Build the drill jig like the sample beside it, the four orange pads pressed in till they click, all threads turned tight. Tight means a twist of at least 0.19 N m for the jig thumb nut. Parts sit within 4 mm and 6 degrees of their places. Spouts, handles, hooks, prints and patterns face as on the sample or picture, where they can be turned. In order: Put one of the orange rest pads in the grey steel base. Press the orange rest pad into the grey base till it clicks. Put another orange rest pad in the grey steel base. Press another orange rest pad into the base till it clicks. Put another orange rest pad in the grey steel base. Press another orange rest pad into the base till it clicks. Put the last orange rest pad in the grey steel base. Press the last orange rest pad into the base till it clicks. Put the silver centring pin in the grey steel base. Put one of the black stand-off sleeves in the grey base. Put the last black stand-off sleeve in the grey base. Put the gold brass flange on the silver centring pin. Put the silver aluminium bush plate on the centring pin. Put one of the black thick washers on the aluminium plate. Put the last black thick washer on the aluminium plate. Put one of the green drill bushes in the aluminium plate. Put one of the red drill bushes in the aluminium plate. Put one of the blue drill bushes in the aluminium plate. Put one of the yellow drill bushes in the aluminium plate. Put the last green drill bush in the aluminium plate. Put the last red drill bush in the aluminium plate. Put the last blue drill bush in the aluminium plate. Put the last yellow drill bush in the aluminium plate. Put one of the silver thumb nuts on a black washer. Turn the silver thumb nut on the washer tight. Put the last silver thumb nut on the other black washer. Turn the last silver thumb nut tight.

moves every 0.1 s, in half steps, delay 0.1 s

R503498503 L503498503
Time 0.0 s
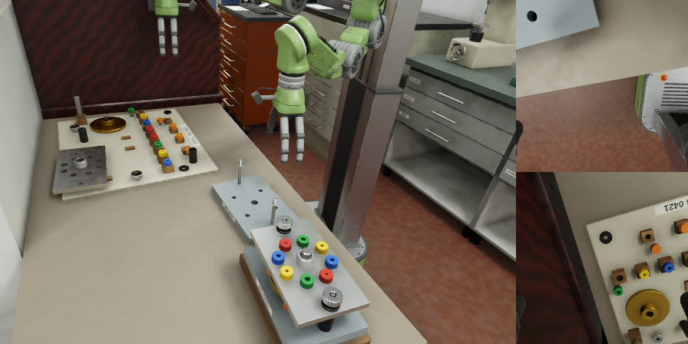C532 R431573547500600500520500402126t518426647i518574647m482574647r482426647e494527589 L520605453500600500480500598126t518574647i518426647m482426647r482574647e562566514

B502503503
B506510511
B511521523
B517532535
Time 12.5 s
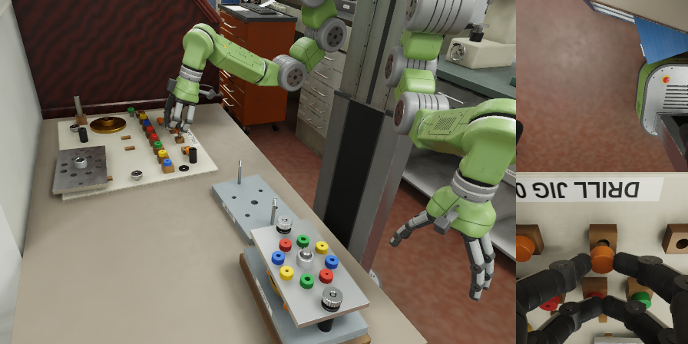C532 R443616491469594484546500411013t518486646i518515646m482506643r482495643e526585535 L584614366500600500436500577126t518574647i518426647m482426647r482574647e592575438

hold
hold
hold
R506490494500498500500
R514482483
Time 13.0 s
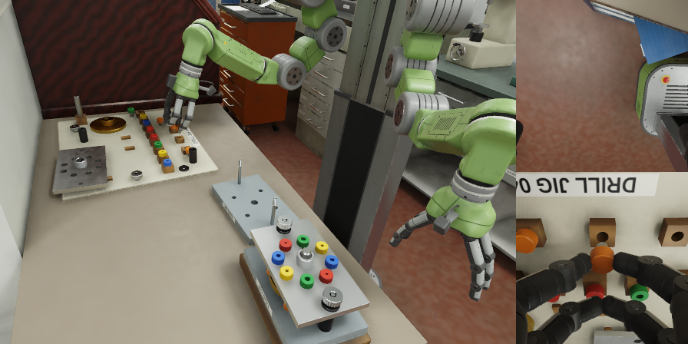C532 R443614491469594484546500411013t518486646i518515646m482506643r482495643e525584535 L584614366500600500436500577126t518574647i518426647m482426647r482574647e592575438

R530478455500496500500e500486496
R546480432498494499500
R557482415498486499500
R560486410499480502500
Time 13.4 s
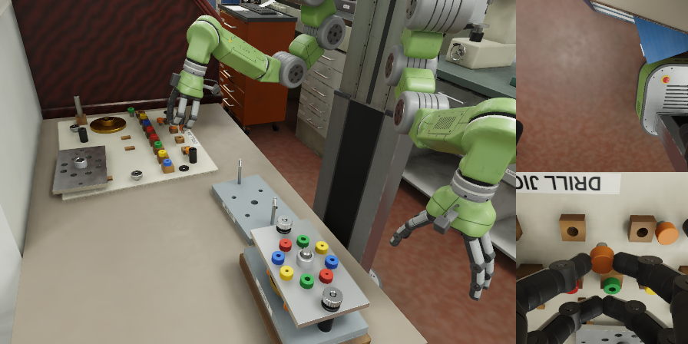C532 R448611483470594484548500413013t518486646i518515646m482506643r482495643e525582534 L584614366500600500436500577126t518574647i518426647m482426647r482574647e592574439

R560488410499480502500
R560490410498482499500
R561490408498484499500
R561490408497484501500
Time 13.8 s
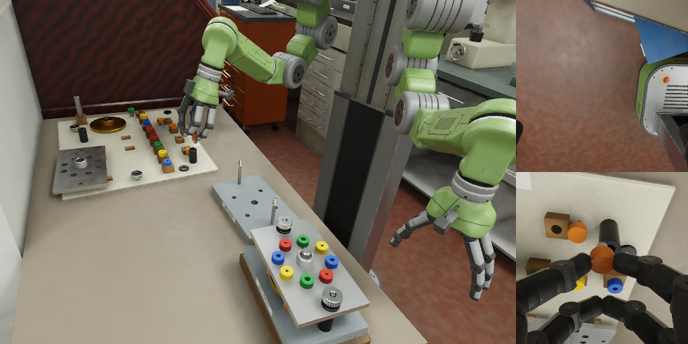C532 R461608464472594480559501419013t518486646i518515646m482506643r482495643e524581529 L584614366500600500436500577126t518574647i518426647m482426647r482574647e592575439

R561492408497484501500
R560490410498484499500
R560492410498482499500e493488452
R560492410497480501500e496486450
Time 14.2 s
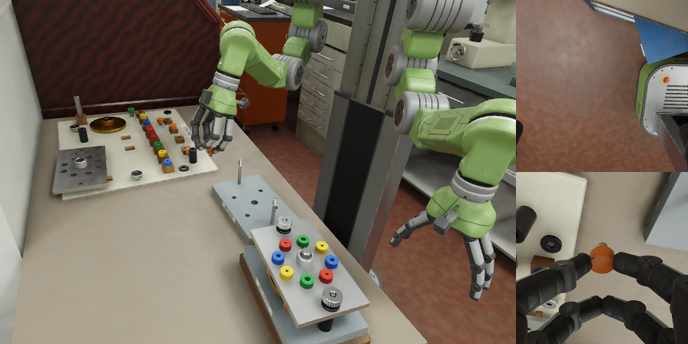C532 R473607444474594477568501426013t518486646i518515646m482506643r482495643e523580521 L584614366500600500436500577126t518574647i518426647m482426647r482574647e592575439

R558494413497482501500e499488449
R554498420498488499500e501490450
R541504440498492499500e502494460
R527512460e502500476
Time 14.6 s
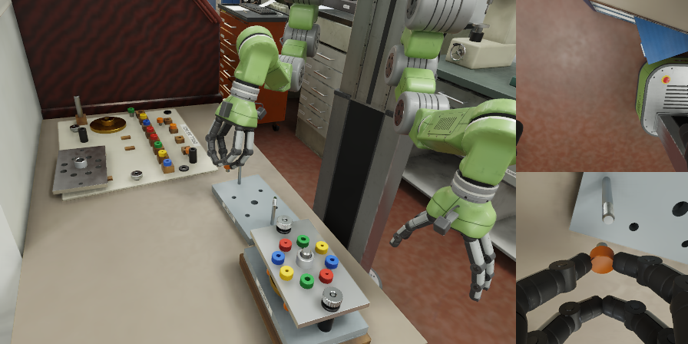C532 R485606426476593474576501435013t518486646i518515646m482506643r482495643e523577510 L584614366500600500436500577126t518574647i518426647m482426647r482574647e592575439

R513516482
R502516497
R498510503
hold
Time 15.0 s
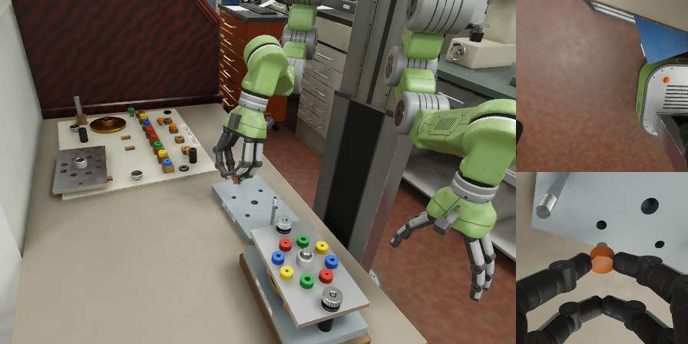C532 R489609420477593473577501436013t518486646i518515646m482506643r482495643e523578507 L584614366500600500436500577126t518574647i518426647m482426647r482574647e592575439

hold
hold
R499512502
R500524500
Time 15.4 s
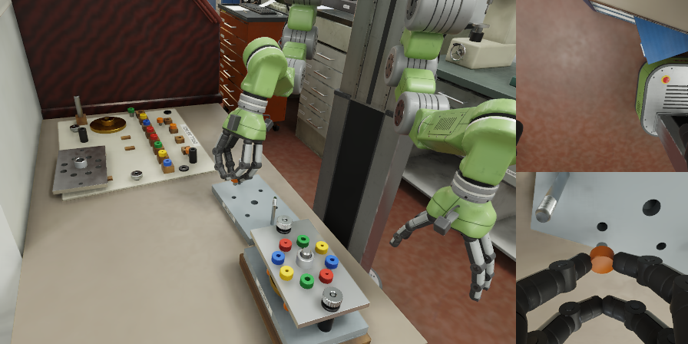C532 R489610420477593473577500436013t518486646i518515646m482506643r482495643e523578507 L584614366500600500436500577126t518574647i518426647m482426647r482574647e592575439

R500530500
R500524500
R501514503
R501504503
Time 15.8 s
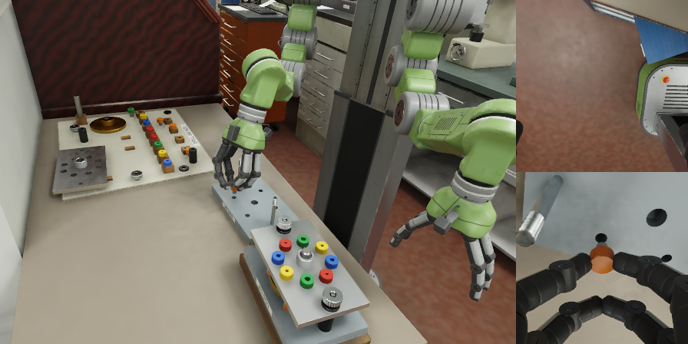C532 R489616419477593473577500436013t518486646i518515646m482506643r482495643e523580507 L584614366500600500436500577126t518574647i518426647m482426647r482574647e592575439

hold
hold
R501504503
R499510502499500502500
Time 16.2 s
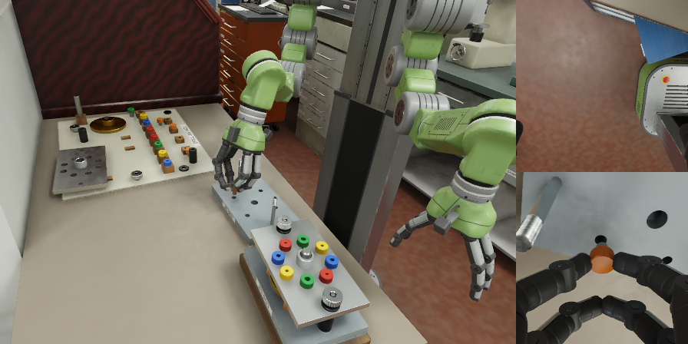C532 R489616419477593473577500436013t518486646i518515646m482506643r482495643e523581508 L584614366500600500436500577126t518574647i518426647m482426647r482574647e592575439

R499512502
R501508503
R501506503
R501506503
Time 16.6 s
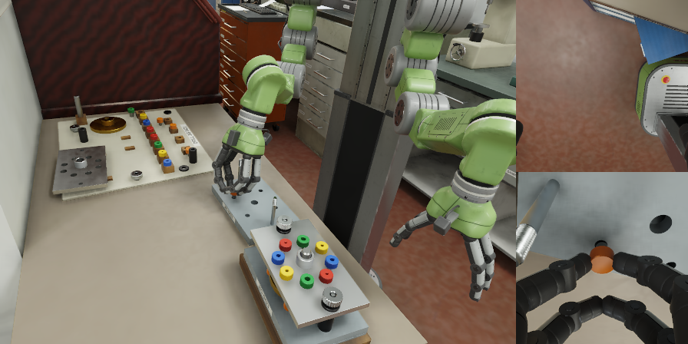C532 R489618419476593472577501436013t518486646i518515646m482506643r482495643e524582508 L584614366500600500436500577126t518574647i518426647m482426647r482574647e592575439

hold
hold
hold
R501502503t500519491i500472486m500483491r500517491
R501506503t500515493i500478490m500486493r500514493
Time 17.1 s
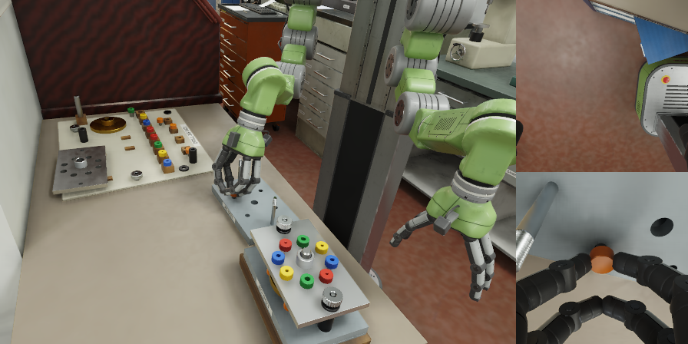C532 R489619419476593472577501436013t518486646i518515646m482506643r482495643e524582508 L584614366500600500436500577126t518574647i518426647m482426647r482574647e592575439

Rt500505498i500492497m500495498r500505498
Rt500499500i500501500m500501500r500499500
R501496503t500499500i500501500m500501500r500499500
Rt500498500i500502500m500502500r500498500
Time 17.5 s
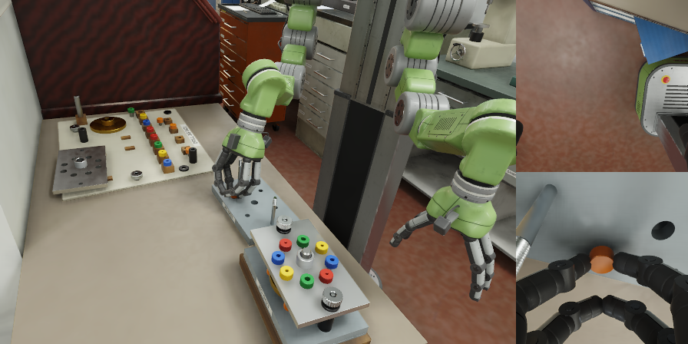C532 R489620419476593472577501436015t518485646i518516646m482506643r482494643e524582508 L584614366500600500436500577126t518574647i518426647m482426647r482574647e592575439

Rt500498500i500502500m500502500r500498500
R500496504t500495500i500504500m500507501r500493501
R500490504m500509502r500491502
R498484503t500497500i500502500m500510503r500490503
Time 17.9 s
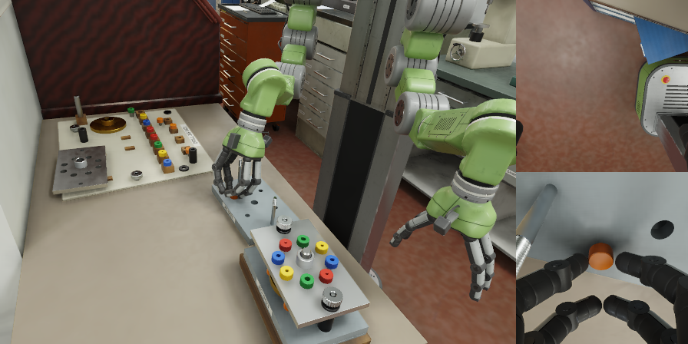C532 R489620419476593472577501436020t518483646i518518646m482508643r482492643e524582508 L584614366500600500436500577126t518574647i518426647m482426647r482574647e592575439

R499484502m500508502r500492502
R501486503t500503500i500497500m500501502r500499502
R501488503t500505500i500495500m500497501r500503501
hold
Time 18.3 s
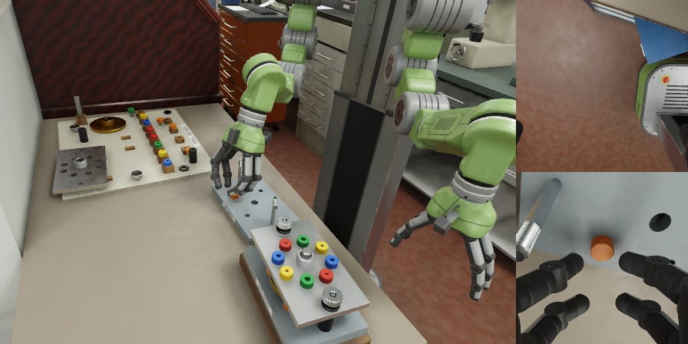C532 R489617419476593472577501436025t518479646i518521646m482519646r482481646e524581508 L584614366500600500436500577126t518574647i518426647m482426647r482574647e592575439

R500496504t500505500i500495500m500495500r500505500
R500498504t500505500i500495500m500495500r500505500
Rt500505500i500495500m500495500r500505500
R499500502t500505500i500495500m500495500r500505500
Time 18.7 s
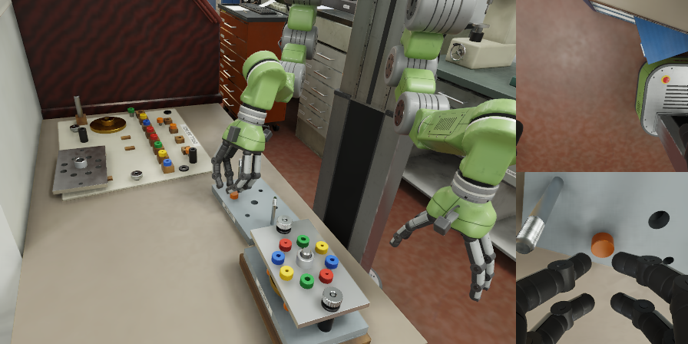C532 R489616420476593472577501436013t518486646i518515647m482514647r482486647e524581508 L584614366500600500436500577126t518574647i518426647m482426647r482574647e592575439

R501502503t500505500i500495500m500495500r500505500
R501504503t500505500i500495500m500495500r500505500
R501510503t500505500i500495500m500495500r500505500
R501516503t500504500i500495500m500496500r500504500
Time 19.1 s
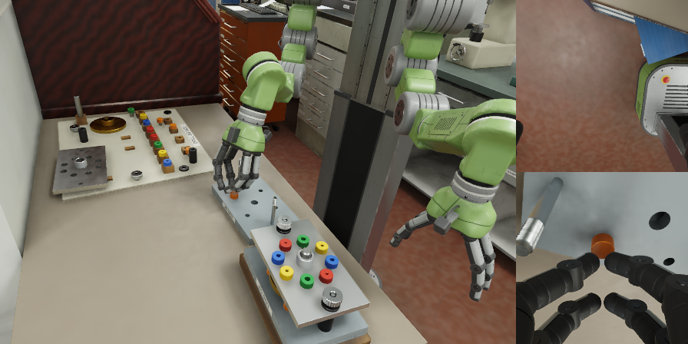C532 R489617420476593472577501436001t518492647i518509647m482508647r482492647e524581508 L584614366500600500436500577126t518574647i518426647m482426647r482574647e592575439

R501518503t500504498i500493497m500492497r500508497
R501520503t500509495i500488494m500486493r500514493
R500524504t500507497i500491496m500490495r500510495
R501526503
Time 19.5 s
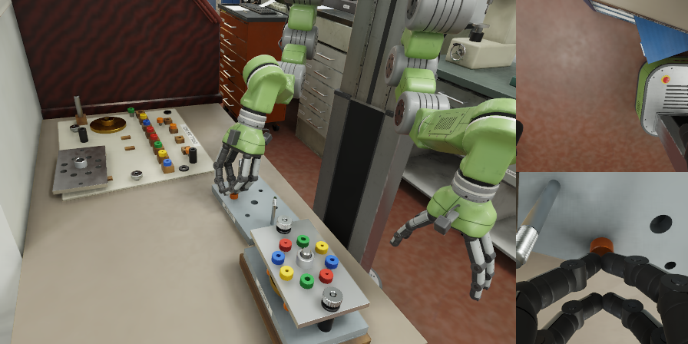C532 R489618419476593472577501436000t518493646i518506646m482506647r482494647e524582508 L584614366500600500436500577126t518574647i518426647m482426647r482574647e592575439

R501530503
R501534503
R501538503
R501540503
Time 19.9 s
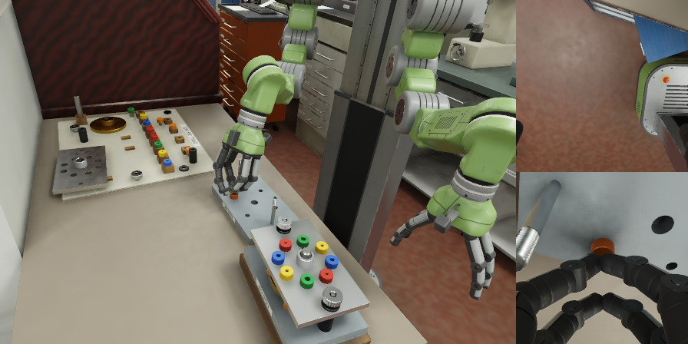C532 R488618420476593472577501436000t518494646i518505645m482506647r482494647e523582508 L584614366500600500436500577126t518574647i518426647m482426647r482574647e592575438

R501542503
R501544503
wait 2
R501532503
R501518503t501506498i500493498
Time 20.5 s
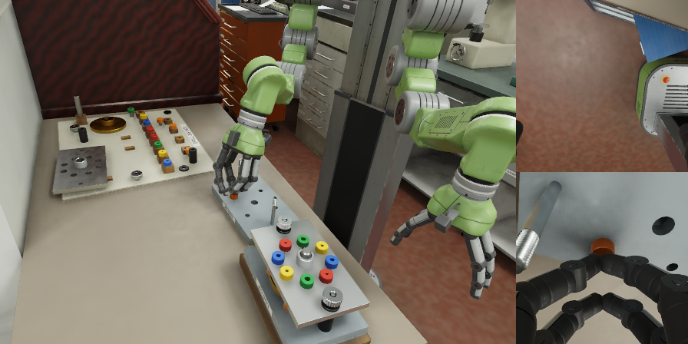C532 R488619420475593472577501436000t518494646i518506645m482506647r482494647e523582508 L584613366500600500436500577126t518574647i518426647m482426647r482574647e592575438

R501502503t501501499i500499499m500497497r500503497
R501484503t501491500i500509501m500508499r500492499
R501472503t500485500i500516501m500515500r500485500
R503468504t500486501i500515501m500515501r500485501
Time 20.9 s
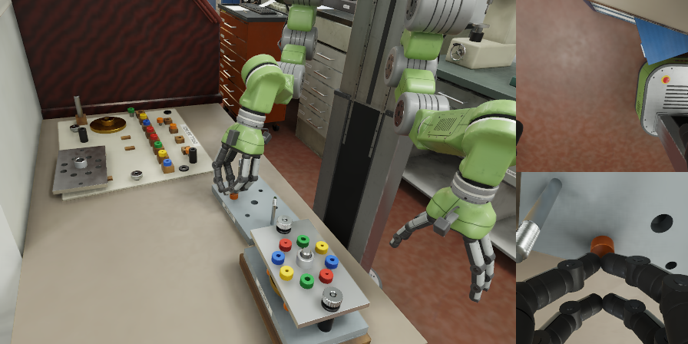C532 R488617419476593473577501436003t519490646i518509646m482508646r482492646e523582508 L584614365500600501436500577126t518574647i518426647m482426647r482574647e592575438

R503480506
hold
Rt500499500
hold
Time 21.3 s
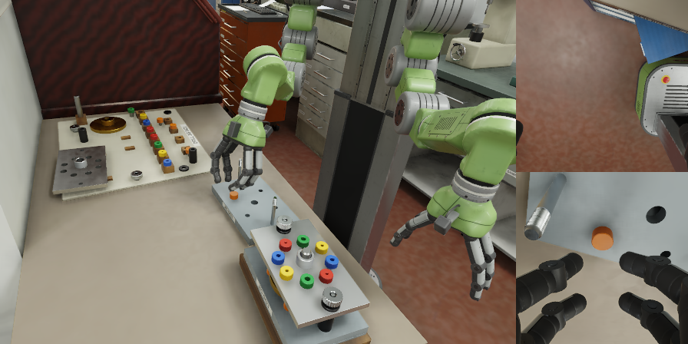C532 R489614420476593472577501436027t519478647i518522646m482521647r482479647e523581507 L584614366500600500436500577126t518574647i518426647m482426647r482574647e592575439

hold
hold
R498488508500504500500
R491476516500510500500
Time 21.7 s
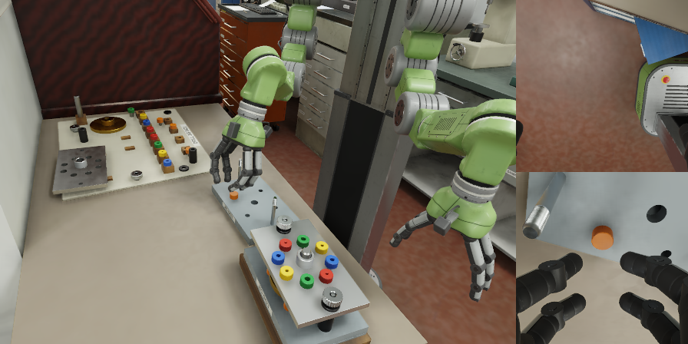C532 R489614420476593472577501436028t519478647i518522646m482522647r482478647e523580507 L584614366500600500436500577126t518574647i518426647m482426647r482574647e592575439

R474470538500518500500
R463474557500522500500
R463482557501530498500
R472490546501536498500
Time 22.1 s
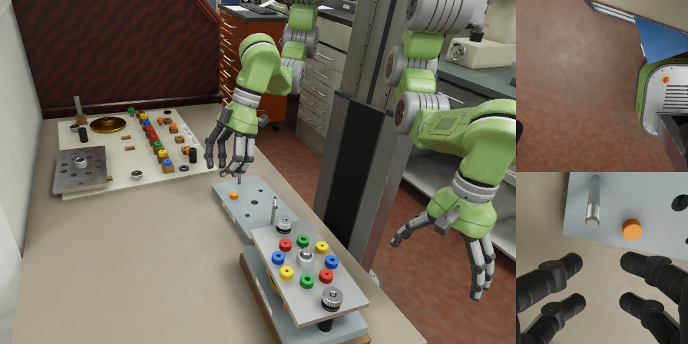C532 R483608428473593476568501427028t519478647i518522646m482522647r482478647e523580510 L584614366500600500436500577126t518574647i518426647m482426647r482574647e592575439

R477496537500540500500
R478498536502540501500e497494505
R474498538502540501500e495492504
R474498543501538498500e496492507
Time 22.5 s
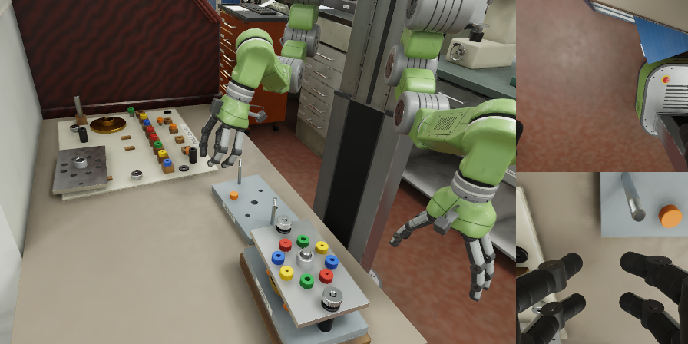C532 R478607435468593484545500411028t519478647i518522646m482522647r482478647e523579512 L584614366500600500436500577126t518574647i518426647m482426647r482574647e592575439

R471500548501538498500
R468498553500540500500
R467500555500540500500
R466500557500540500500
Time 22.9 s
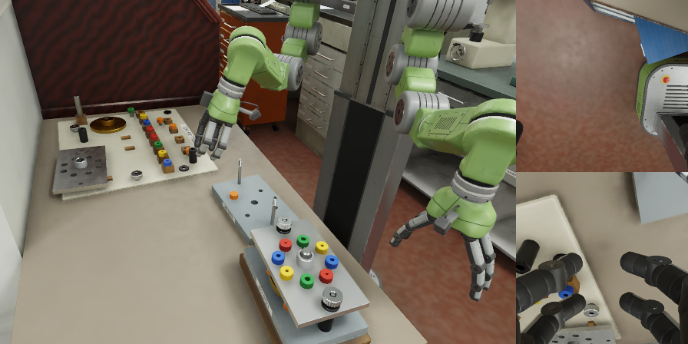C532 R471607445465594494518500402028t519478647i518522646m482522647r482478647e522578514 L584614366500600500436500577126t518574647i518426647m482426647r482574647e592574439

R468500553500538500500
R470500550500538500500
R473502547500540500500
R475504544501540498500
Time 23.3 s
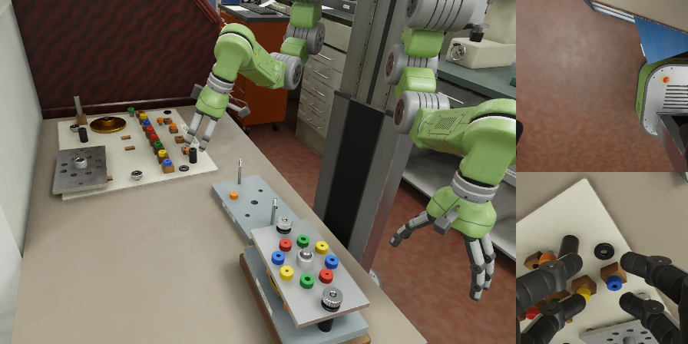C532 R465608456465594503491500400028t519478647i518522646m482522647r482478647e521578517 L584614366500600500436500577126t518574647i518426647m482426647r482574647e592574439

R477504540501538498500
R478502538500538500500
R479504541500536500500
R477508545500534500500
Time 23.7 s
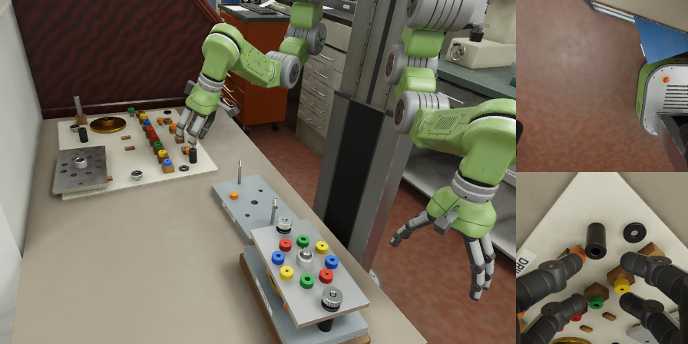C532 R460608464468594512464500407028t519478647i518522646m482522647r482478647e519578517 L584614366500600500436500577126t518574647i518426647m482426647r482574647e592574439

R472516551500530500500
R468526553500524500500
R477528540500516500500
R491524520500510500500
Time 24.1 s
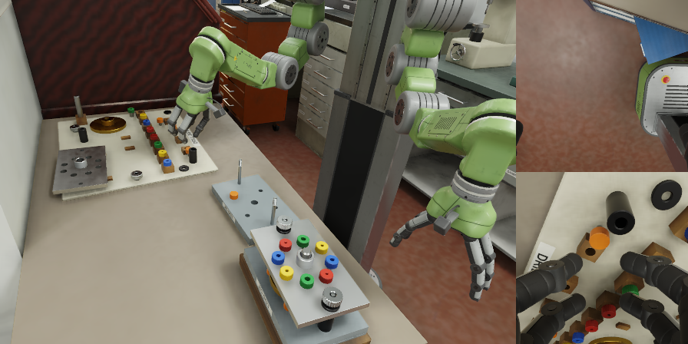C532 R454613474472594518446500416028t519478647i518522646m482522647r482478647e517579519 L584614366500600500436500577126t518574647i518426647m482426647r482574647e592574439

R499512506
hold
hold
hold
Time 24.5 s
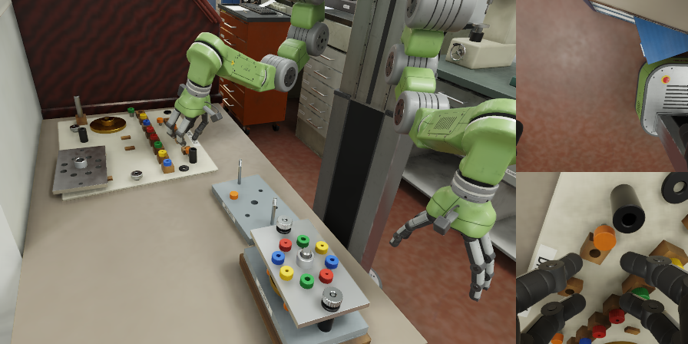C532 R454615475472594519444500417028t519478647i518522646m482522647r482478647e517581520 L584614366500600500436500577126t518574647i518426647m482426647r482574647e592574439

R500512500
R499524497
R498530499
R499526502t500503500i500498500m500496500r500504500
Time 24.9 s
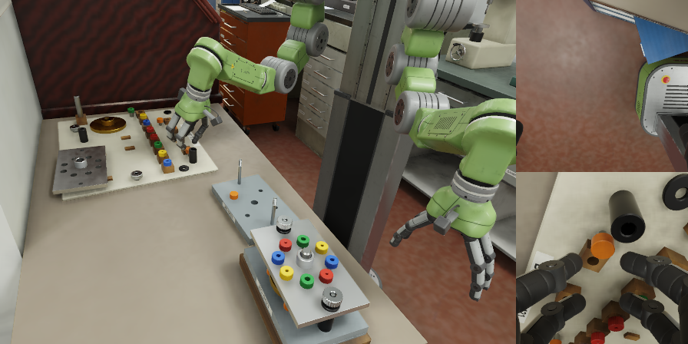C532 R454618475472594519444500417028t519478647i518522646m482522647r482478647e517582520 L584614366500600500436500577126t518574647i518426647m482426647r482574647e592574439

R501518503t500505500i500492500m500494500r500506500
Rt500505500i500495500
R502502501t500505500i500495500m500494500r500506500
Rt500505500i500495500m500495500r500505500
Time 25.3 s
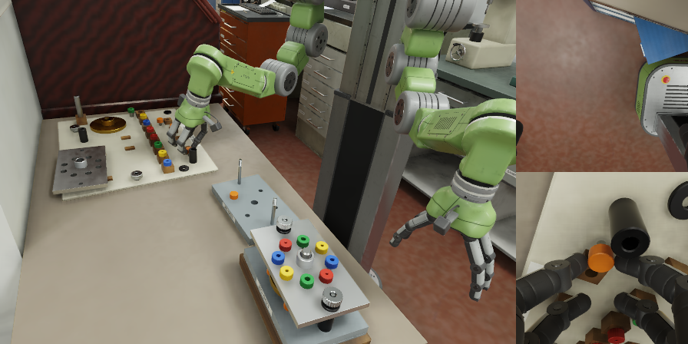C532 R453622475472594519444500417018t519483647i518517647m482517647r482483647e517584520 L584614366500600500436500577126t518574647i518426647m482426647r482574647e592574439

Rt500503499i500494498m500494498r500506498
Rt500509496i500485494m500487494r500513494
Rt500515492i500477489m500480489r500520489
R501496503t500516492i500477489m500482490r500518490
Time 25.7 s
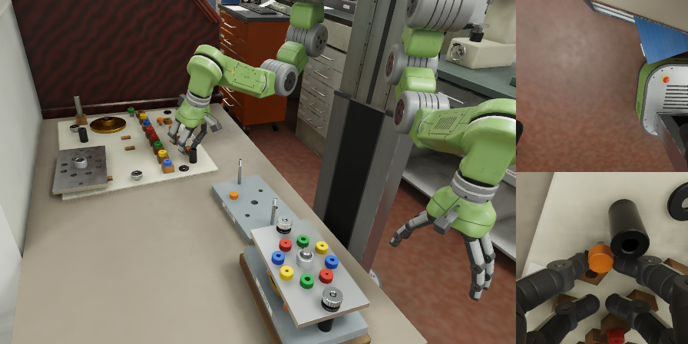C532 R453622474472594519444500417014t519484647i518515646m482507644r482493644e517585520 L584614366500600500436500577126t518574647i518426647m482426647r482574647e592574439

R501484503t500517492i500476488m500485492r500516492
R501472503t500517493i500475489m500485493r500515493
R501468503
R501470503
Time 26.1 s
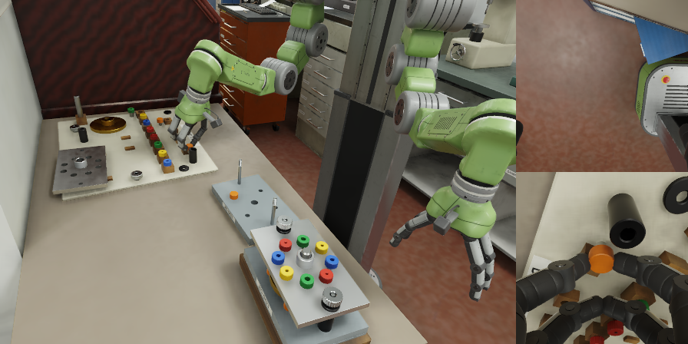C532 R453618474472594519444500417013t519485646i518515646m482506643r482495643e517583520 L584614366500600500436500577126t518574647i518426647m482426647r482574647e592574439

R501482503
hold
hold
R503482499
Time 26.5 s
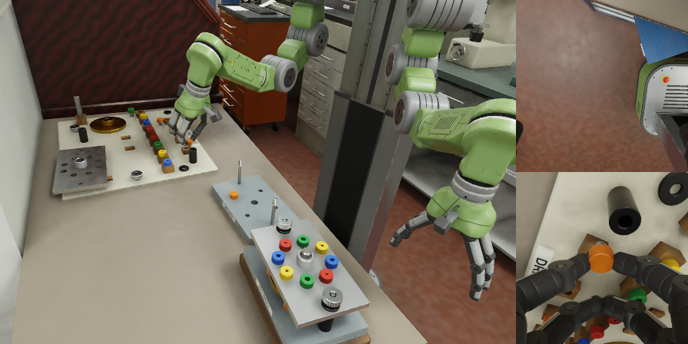C532 R453615475472594519444500417013t519485646i518515646m482505643r482495643e517581519 L584614366500600500436500577126t518574647i518426647m482426647r482574647e592574439

R508464491
R524454465
R542454438
R559460421
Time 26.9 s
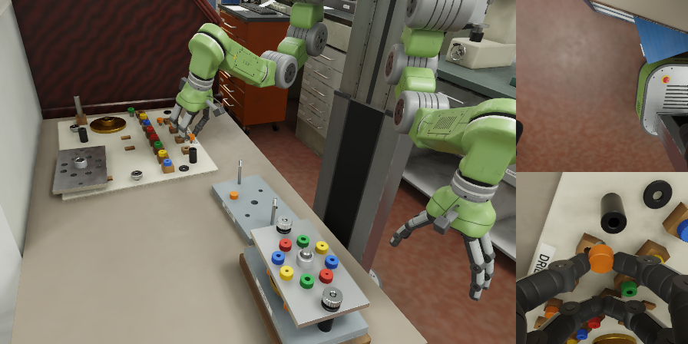C532 R457608470472594519444500417013t519485646i518515646m482505643r482495643e516578517 L584614366500600500436500577126t518574647i518426647m482426647r482574647e592574439

R567466414
R575470416
R581470422
R587472432500498500500
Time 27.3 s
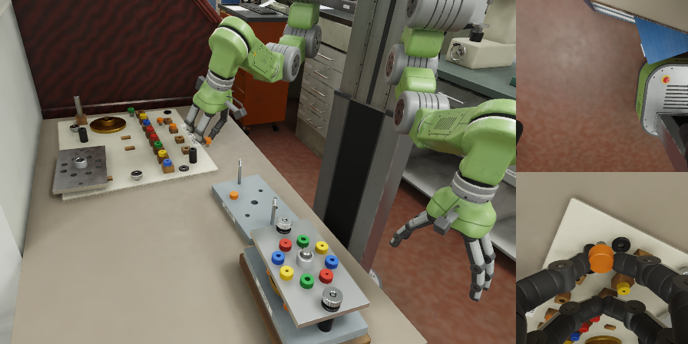C532 R471602452472594520444500417013t519485646i518515646m482505643r482495643e518569508 L584614366500600500436500577126t518574647i518426647m482426647r482574647e592574439

R590472438
R595472446
R596476451
R586494461
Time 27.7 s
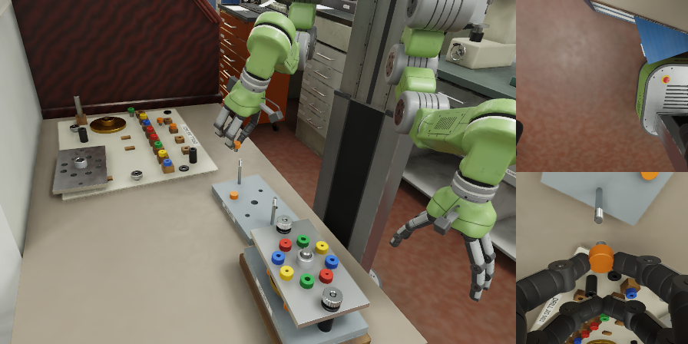C532 R490596439471594520444500417013t519485646i518515646m482505643r482495643e523559500 L584614366500600500436500577126t518574647i518426647m482426647r482574647e592574439

R570516473
R546552484e516528493
R525578493e509542500
R509580500
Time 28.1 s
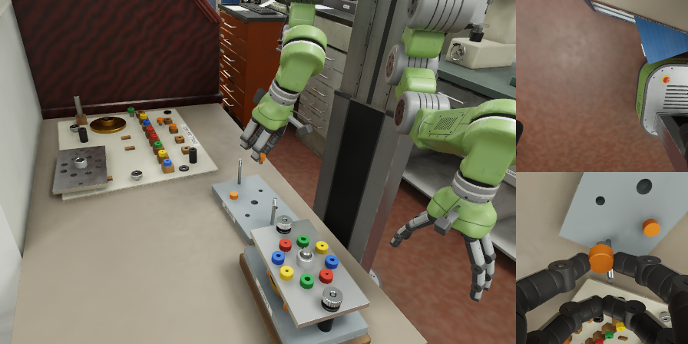C532 R502602433471594520444500417013t519485646i518515646m482505643r482495643e528558496 L584614366500600500436500577126t518574647i518426647m482426647r482574647e592574439

R502564501
R499546502
R500530504
R501512503
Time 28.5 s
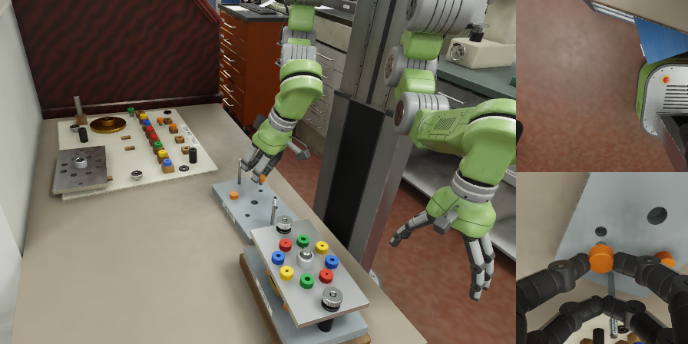C532 R503615433471594520444500417013t519485646i518515646m482505643r482495643e528566497 L584614366500600500436500577126t518574647i518426647m482426647r482574647e592575439

hold
R501498503498498499500
hold
hold
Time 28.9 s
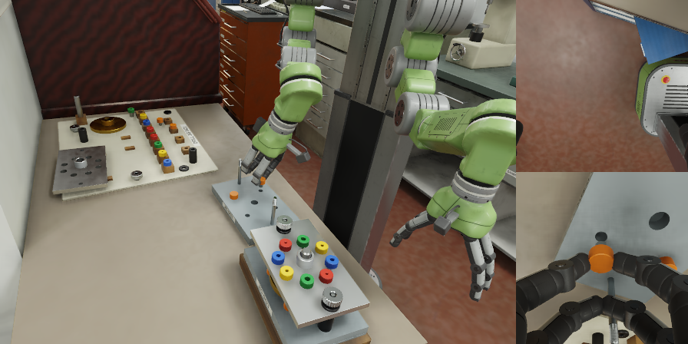C532 R503616433472594519445500416013t519485646i518515646m482505643r482495643e528568497 L584614366500600500436500577126t518574647i518426647m482426647r482574647e592575439

R501506503
R502514501
R502516501
R501510503
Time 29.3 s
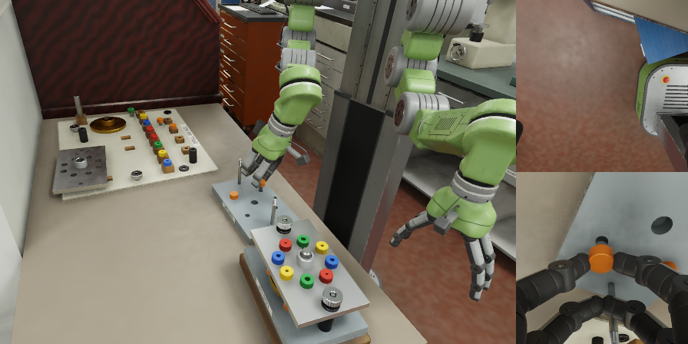C532 R503618433472594519445500416013t519485646i518515646m482505643r482495643e528569497 L584614366500600500436500577126t518574647i518426647m482426647r482574647e592575439

R501506503
R501504503
R501502503
hold
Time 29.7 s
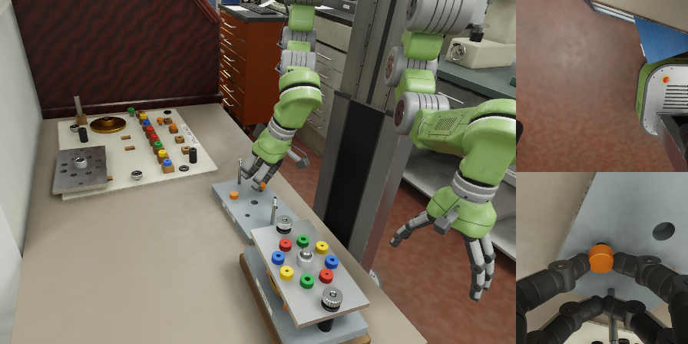C532 R503620433472594519445500416013t519485646i518515646m482505643r482495643e528570497 L584614366500600500436500577126t518574647i518426647m482426647r482574647e592575439

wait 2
R499504502
R499508502t500513494i500481491m500488494r500512494
Rt500504498i500493497m500496498r500504498
R501498503t500499500i500501500m500501500r500499500
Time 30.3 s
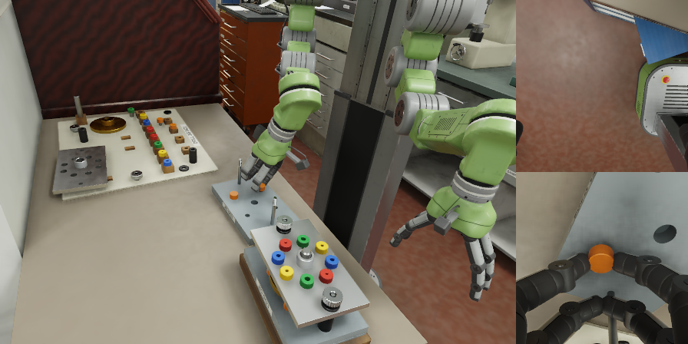C532 R503621433472594519445500416013t519485646i518515646m482505643r482495643e528571497 L584614366500600500436500577126t518574647i518426647m482426647r482574647e592575439

Rt500499500i500501500m500501500r500499500
R500496504t500499500i500502500m500502500r500498500
Rt500498500i500502500m500502500r500498500
R501496503t500495500i500505500m500507501r500493501
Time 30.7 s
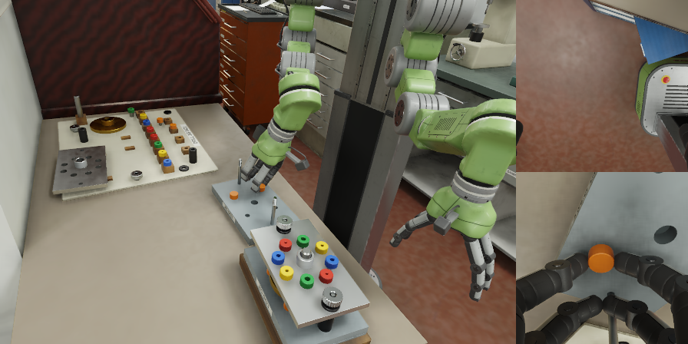C532 R503621433472594519445500416018t519483646i518517647m482507643r482493643e528571497 L584614366500600500436500577126t518574647i518426647m482426647r482574647e592575439

R501490503m500510502r500490502
R501484503t500498500i500503500m500510502r500490502
R503484504m500508502r500492502
R503486504t500503500i500497500m500500502r500500502
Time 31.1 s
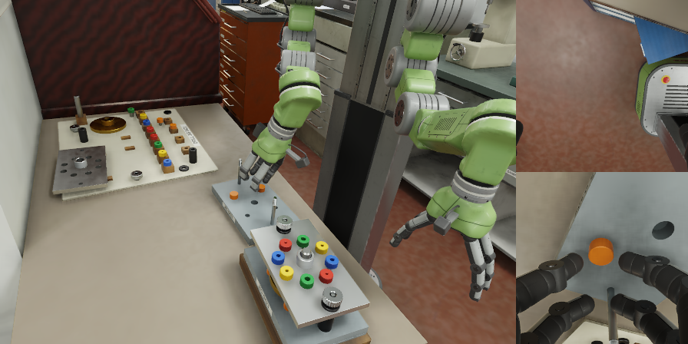C532 R503619433472594519445500416026t519478647i518521647m482516645r482484645e528570497 L584614366500600500436500577126t518574647i518426647m482426647r482574647e592575439

R501488503t500505500i500495500
Rm500496500r500504500
Rt500505500i500495500m500495500r500505500
R501498503t500505500i500495500m500494500r500506500
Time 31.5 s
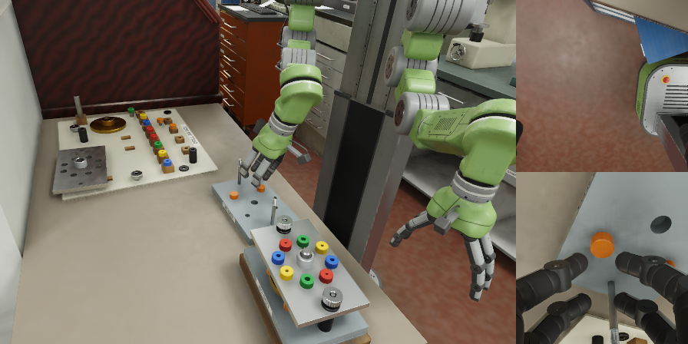C532 R503617433472594519445500416018t519483646i518518647m482516647r482484647e528569497 L584614366500600500436500577126t518574647i518426647m482426647r482574647e592575439

Rt500505500i500495500
R501500503t500505500i500495500m500495500r500505500
R501502503t500505500i500495500m500494500r500506500
R501504503t500505500i500495500m500494500r500506500
